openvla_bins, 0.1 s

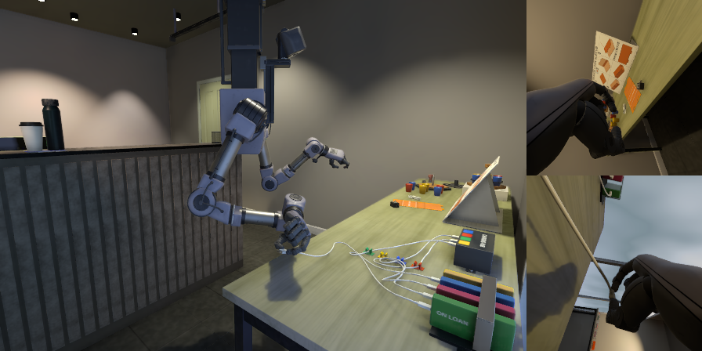R 54 207 727, -63 51 -58, 63 -10 -77, 4, tips 15 32 108, 22 57 110, 5 45 62, -12 44 56, -28 40 51. L 453 -45 1537, 49 64 60, -81 9 57, 15, tips 15 -26 108, 23 -67 109, 5 -44 74, -11 -40 66, -27 -38 60. Base. Camera 1239, 0 -99 -16

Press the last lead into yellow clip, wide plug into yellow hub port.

129 128 128 128 127 128 0 128 128 128 128 128 128 128 128 128 128 128 128 128 128 128 128 128 128 128 128 128 39 128 128 128 128 128 128 128 128 128 128 128 128 128 128 128 128 128 128
